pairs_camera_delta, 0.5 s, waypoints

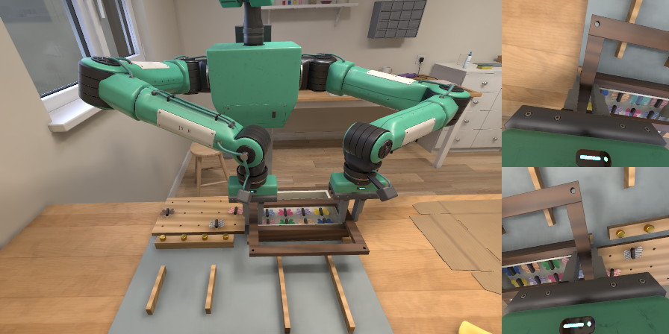R 7 132 607, 3 85 53, -100 2 2, 21. L 247 124 602, 3 85 53, -100 3 1, 21. Base. Camera 528, -3 -85 -53

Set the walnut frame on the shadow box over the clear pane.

R: position x=-1 y=-42 z=+81 rotation rx=+0.4 ry=-0.3 rz=-0.3 grip=-21 | L: position x=+1 y=-41 z=+82 rotation rx=+0.3 ry=+0.3 rz=+0.2 grip=-21 | base forward=+0 left=+0 turn_left=+0.0
